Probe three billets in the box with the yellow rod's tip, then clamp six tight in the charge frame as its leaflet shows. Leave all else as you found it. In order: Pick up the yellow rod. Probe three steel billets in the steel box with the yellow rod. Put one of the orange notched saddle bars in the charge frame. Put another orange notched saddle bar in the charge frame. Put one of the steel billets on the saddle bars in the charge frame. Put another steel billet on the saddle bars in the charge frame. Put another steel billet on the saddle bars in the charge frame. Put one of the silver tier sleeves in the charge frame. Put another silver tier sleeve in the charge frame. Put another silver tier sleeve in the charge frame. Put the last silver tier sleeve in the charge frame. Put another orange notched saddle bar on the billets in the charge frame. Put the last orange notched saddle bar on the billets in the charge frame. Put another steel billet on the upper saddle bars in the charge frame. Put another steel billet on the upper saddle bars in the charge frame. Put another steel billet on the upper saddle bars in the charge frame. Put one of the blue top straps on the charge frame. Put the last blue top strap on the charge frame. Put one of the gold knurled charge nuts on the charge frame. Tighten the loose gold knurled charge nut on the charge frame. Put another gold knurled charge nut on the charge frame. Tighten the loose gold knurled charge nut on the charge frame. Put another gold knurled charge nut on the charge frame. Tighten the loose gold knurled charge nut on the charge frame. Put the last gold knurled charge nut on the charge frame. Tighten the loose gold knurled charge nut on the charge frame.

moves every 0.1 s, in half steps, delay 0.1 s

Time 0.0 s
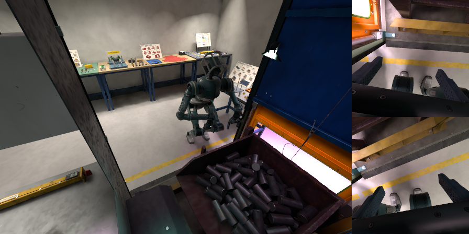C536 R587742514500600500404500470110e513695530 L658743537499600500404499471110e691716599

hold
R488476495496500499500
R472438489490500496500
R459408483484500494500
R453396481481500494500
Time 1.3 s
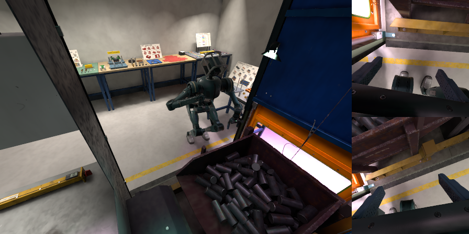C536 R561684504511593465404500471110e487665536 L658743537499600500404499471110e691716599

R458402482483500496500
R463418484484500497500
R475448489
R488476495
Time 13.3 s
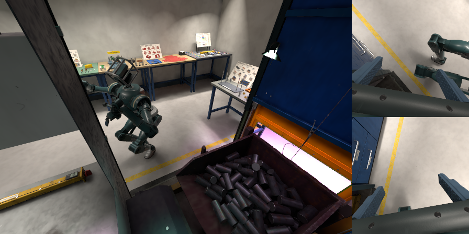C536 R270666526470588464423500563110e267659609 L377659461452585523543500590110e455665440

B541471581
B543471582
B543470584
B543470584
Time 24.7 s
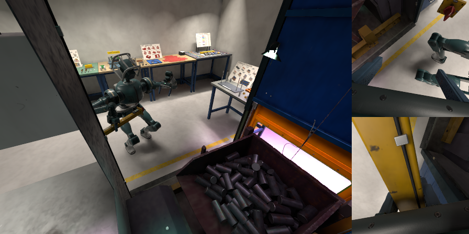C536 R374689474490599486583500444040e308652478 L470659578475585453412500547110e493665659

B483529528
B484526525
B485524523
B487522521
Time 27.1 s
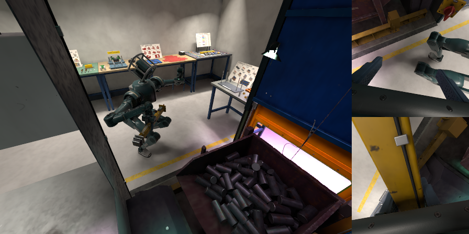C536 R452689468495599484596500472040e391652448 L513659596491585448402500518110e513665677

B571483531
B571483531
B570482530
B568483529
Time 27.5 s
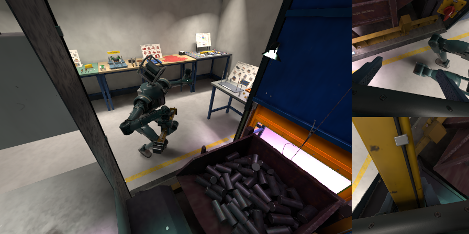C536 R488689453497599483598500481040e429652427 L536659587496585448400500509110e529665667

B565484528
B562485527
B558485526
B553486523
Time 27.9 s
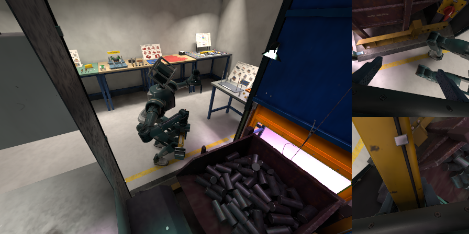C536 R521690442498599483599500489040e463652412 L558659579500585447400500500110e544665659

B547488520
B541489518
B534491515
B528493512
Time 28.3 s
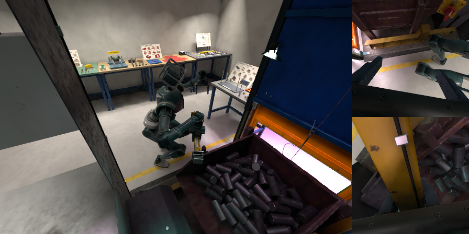C536 R545689437499599483600500495040e487652403 L574659575503585448400500494110e554665654

B520495509
B513496506
hold
hold
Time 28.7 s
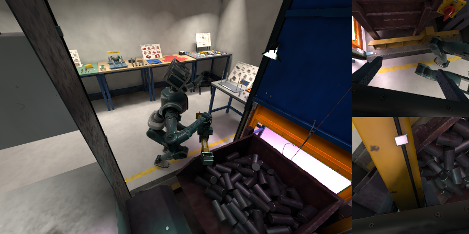C536 R555690435499599483600500497040e496652401 L581659574504585448400500492110e558665653

hold
hold
hold
R502484507501514498500
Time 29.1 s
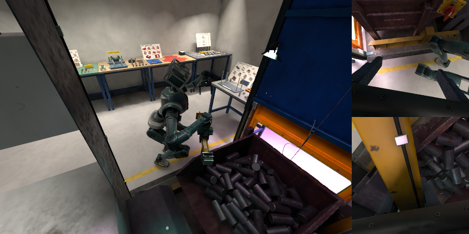C536 R554689435499599483600500497040e495652401 L580659574504585448400500492110e558665653

R505484512504530495500
R508484515505542494500
R508486515505544494500
R510484516507546492500
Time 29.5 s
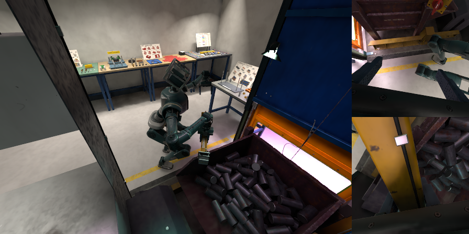C536 R556689437498599487596498473040e497653401 L580659574504585448400500492110e558665653

R511484518507546492500
R511484518508546494500
R511486515508544494500
R511484515507544492500
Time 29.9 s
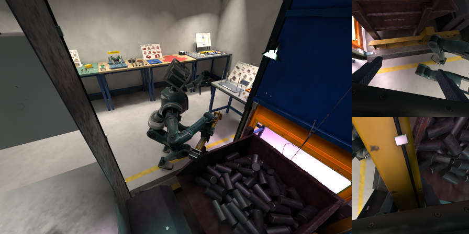C536 R558690440499600493579496439040e499653401 L580659574504585448400500492110e558665653

R510484516505546494500
R511484518505546494500
R511484515507544492500
R509484514507540492500
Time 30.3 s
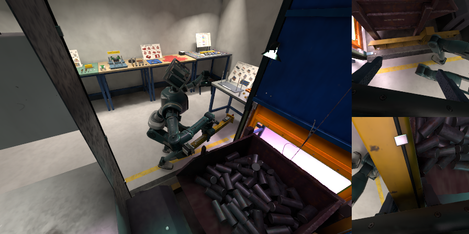C536 R561690443502600498551497414040e500653401 L580659574504585448400500492110e558665653

R509484514505538494500
R509484511503532497500
R506484508503522497500
R502484504501510498500
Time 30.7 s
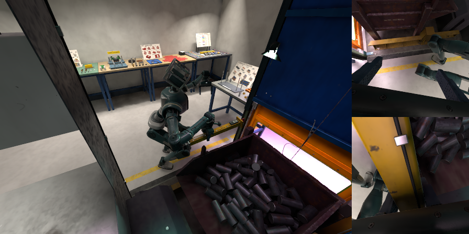C536 R563689445506600501525500403040e500653401 L580659574504585448400500492110e558665653

hold
R499484502499498502500
hold
hold
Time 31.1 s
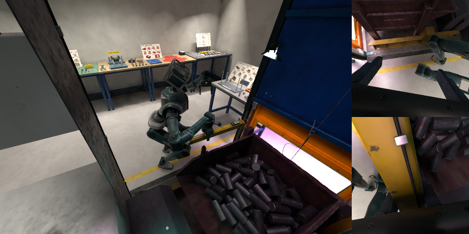C536 R563689446506600502523500403040e501653401 L580659574504585448400500492110e558665653

hold
R497484500
hold
hold
R499484502
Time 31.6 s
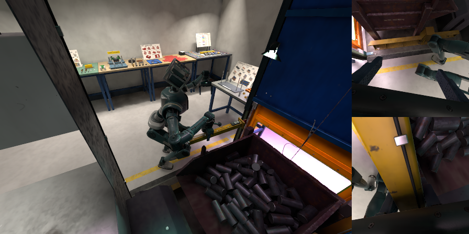C536 R563689446507600502523500403040e500653401 L580659574504585448400500492110e558665653

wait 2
R511484481500502500500
R527484460500504500500
R536484446500508500500
R536484449500508500500
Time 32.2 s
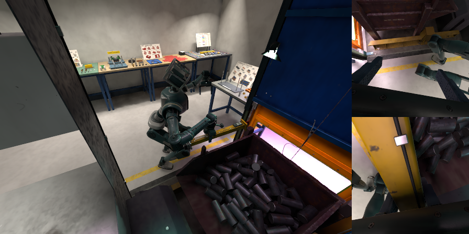C536 R568689439506600502521500402040e501653401 L580659574504585448400500492110e558665653

R531484455498506499500
R525484466498504499500e503496503
R513484482e498494499
Re497494500
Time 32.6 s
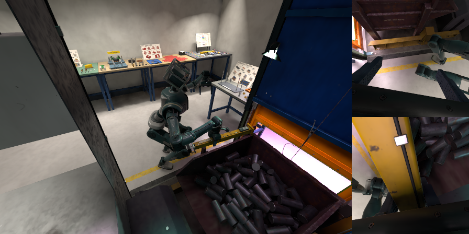C536 R573689431506600501518500402040e502653401 L580659574504585448400500492110e558665653

hold
R499482502
R503482497498502499500
R520482477496508486500
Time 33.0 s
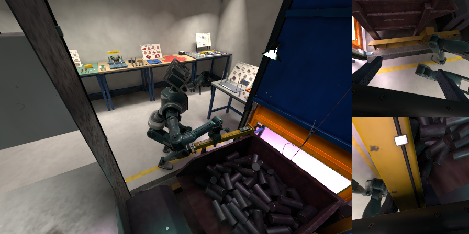C536 R573689431506600501518500402040e502653401 L580659574504585448400500492110e558665653

R542484454492516472500
R558484434489522461500
R564482423487524460500
R568480419486526458500
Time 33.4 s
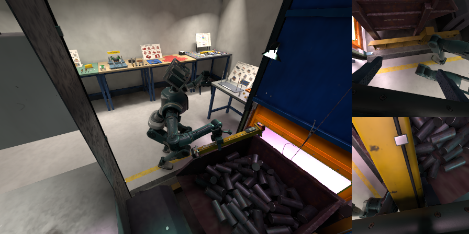C536 R585690418533594492502491400040e496654401 L580659574504585448400500492110e558665653

R569478417486526458500
R569478417486526458500
R568476419484526457500
R567476420484526457500
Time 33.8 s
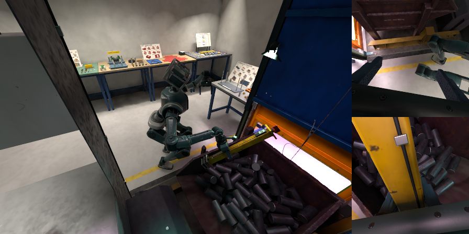C536 R601690400558577475478485404040e494655401 L580659574504585448400500492110e558665653

R565474419487526457500
R564474420486526458500
R564474420484526457500e536510502
R564474420484526457500
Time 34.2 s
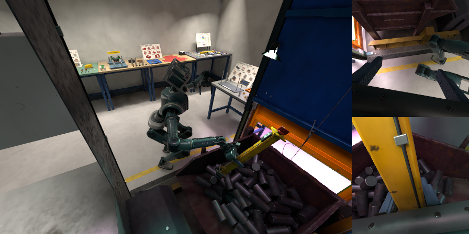C536 R616689382574551455455488412040e499658401 L580659574504585448400500492110e558665653

R561478418486526458500
R556500424489524461500
R549528434490522465500
R531560458493516478500
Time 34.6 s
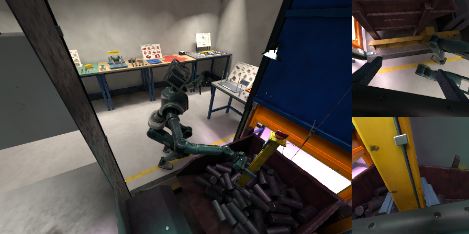C536 R627691367577525441439497421040e509663403 L580659574504585448400500492110e558665653

R513574479497510492500
R500566494
R497544497500502503500e516518509
R496512499e509504502
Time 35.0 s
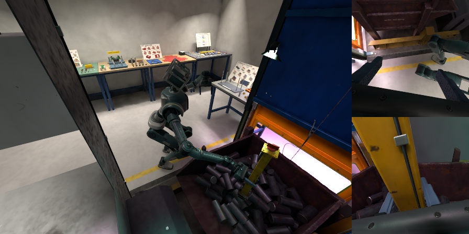C536 R631708363575517436435500424040e518675408 L581659574504585448400500492110e558665653

Re501498498
R497480500
hold
hold
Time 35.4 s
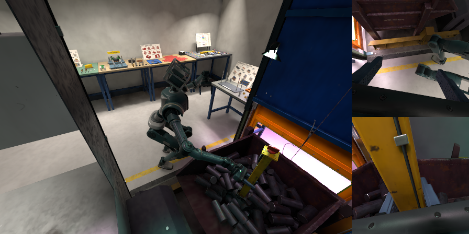C536 R631711362574518436435499424040e519677409 L581659574504585448400500492110e558665653

hold
R499482502
R502472501500500497500
R502470501
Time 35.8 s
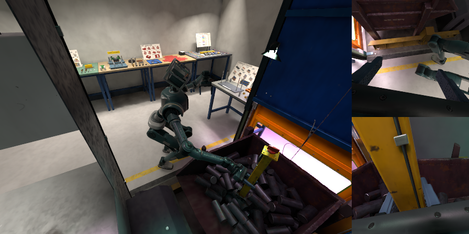C536 R631710362574517436435500424040e518676409 L581659574504585448400500492110e558665653

hold
hold
hold
hold
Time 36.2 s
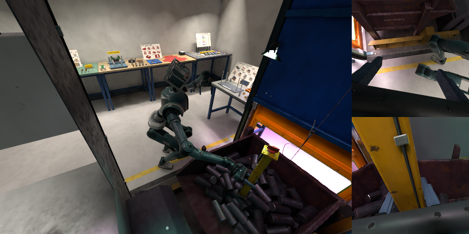C536 R631710363574518436435500424040e518676409 L581659574504585448400500492110e558665653

R499486502
R499488502
R499488502
R500494503
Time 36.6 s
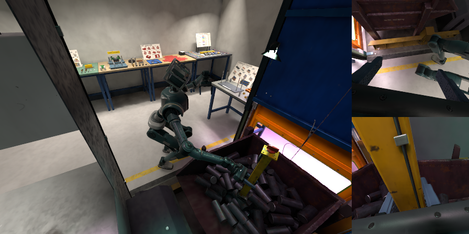C536 R631710362575516435435500424040e519677409 L580659574504585448400500492110e558665653

R500498503
R499494502
R499490502
R499494502
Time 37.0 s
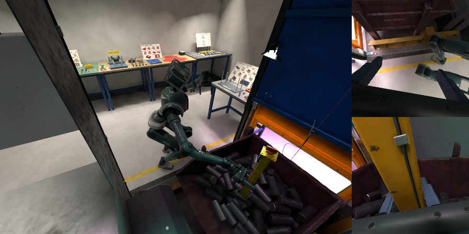C536 R631713363575516435435500424040e519678410 L580659574504585448400500492110e558665653

R499496502502500504500
R498492499
R499496502
R499500502
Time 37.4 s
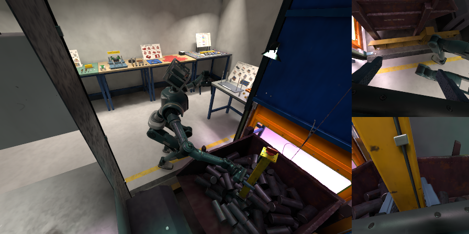C536 R631714362574518435434499425040e520679410 L580659574504585448400500492110e558665653

R500504503
R500510503
R500514503
R500516503
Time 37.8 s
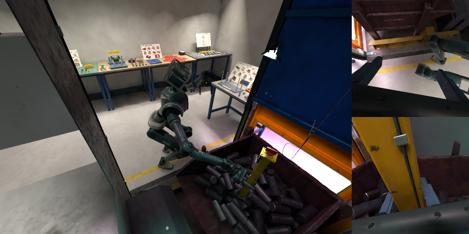C536 R631715362574518435434499425040e520679410 L580659574504585448400500492110e558665653

R500516503e507510504
R500518503e510508504
R500490500e498498496
Re495500496
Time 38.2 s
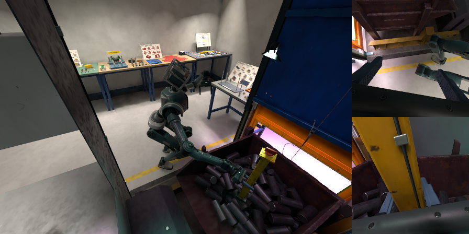C536 R631716363574517435434499425040e520680411 L580659574504585447400500492110e558665653

hold
hold
hold
hold
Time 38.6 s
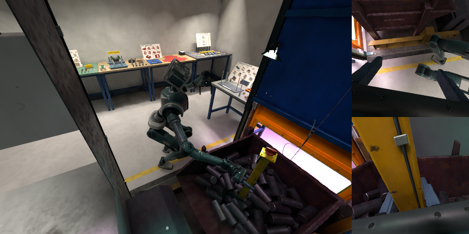C536 R631715362574518435434499425040e520680411 L580659574504585448400500492110e558665653

R493468499501500498500
R482440493e476466476
R456434475e452458469
R435434456e441460470
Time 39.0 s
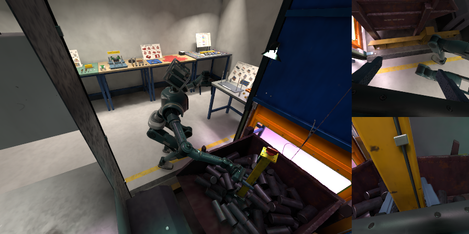C536 R627711361574521436435500424040e514675407 L581659574504585448400500492110e558665653

R427474453e445476478
R439516463e462492488
R463534479e486508498
R482528487500502503500e503514503
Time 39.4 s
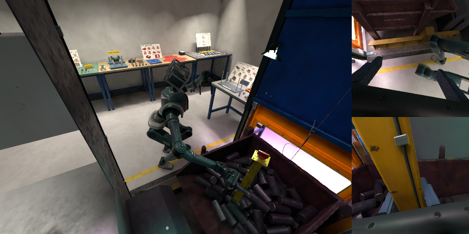C536 R614715354575517436435500424040e505675405 L580659574504585448400500492110e558665653

R494510498e507508501
R497494500e505496497
Re501492496
hold
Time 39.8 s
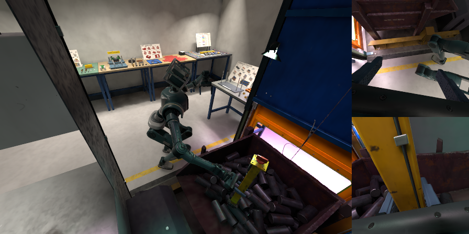C536 R614719353574519436434500424040e506676405 L580659574504585448400500492110e558665653

hold
hold
hold
R500482500
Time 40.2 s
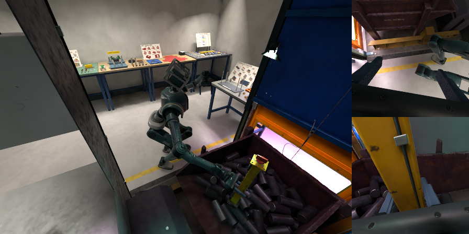C536 R614718353574518435434500425040e506676405 L580659574504585448400500492110e558665653

hold
hold
hold
hold
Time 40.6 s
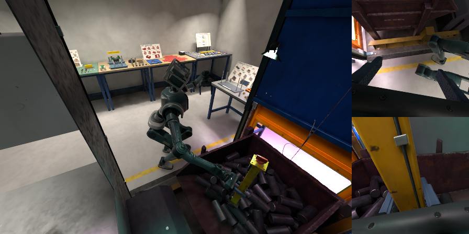C536 R614719353574519436434500424040e507676405 L580659574504585448400500492110e558665653

R500484500
R500492500500500497500
R499494502
R499496502
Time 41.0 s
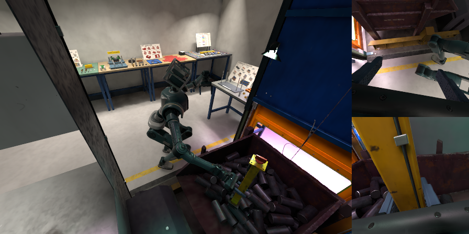C536 R614720353575516435435501424040e507678406 L580659574504585448400500492110e558665653

R499496502
R500492500
R500492500
R499496502498500499500
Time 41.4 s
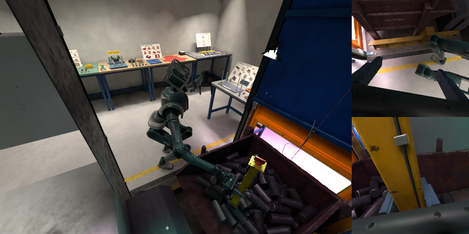C536 R614722353575516435434501424040e508679406 L580659574504585448400500492110e558665653

R499500502
R500506503
R500510503
R499514504
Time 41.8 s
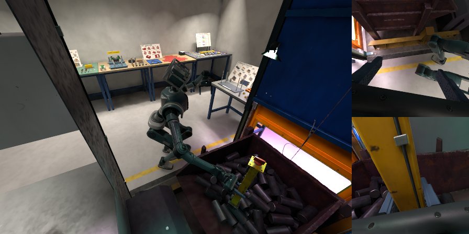C536 R614722353575517435434501425040e508679407 L580659574504585448400500492110e558665653

R497514503
R499516502 L500500500
R499490502502500501500
R500488503
